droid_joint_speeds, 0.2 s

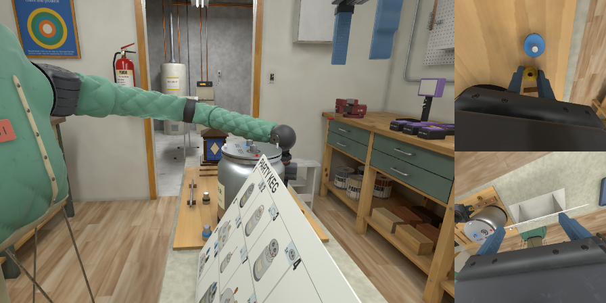R joints 118 36 -97 96 -67 97 -120, 766 -121 1223, 0 0 -100, 0 -100 0, 110. L joints 72 56 -81 104 78 -86 -56, 761 330 794, 0 1 -100, 97 -23 0, 28. Torso joints 603. Base. Camera 598 -499 1189, -2 96 -27, 100 2 1

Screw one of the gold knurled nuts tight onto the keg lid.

[0.00, 0.00, 0.00, 0.00, 0.00, 0.00, 0.00, 0.00, 0.09, 0.02, 0.13, 0.08, 0.11, -0.20, 0.64, 1.00, 0.000, 0.000, 0.000, 0.00]
